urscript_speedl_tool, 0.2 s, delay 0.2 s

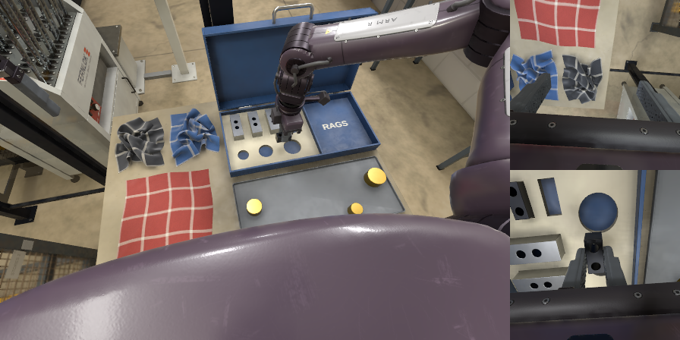R 91 545 399, -1 100 0, 20 0 -98, 20. L -413 280 250, 0 100 0, -98 0 -20, 110. Base. Head -11 63. Camera 636, 0 89 45, 100 0 0

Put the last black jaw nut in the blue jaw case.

speedl(in_tool([0.114, -0.104, 0.039, -0.02, -0.01, -0.05]), a=5) # right
rq_move(255) # right
speedl(in_tool([0.000, 0.000, 0.000, 0.00, 0.00, 0.00]), a=5) # left
rq_move(0) # left
set_base([0.000, 0.000, 0.00])
set_head([0.00, 0.00])
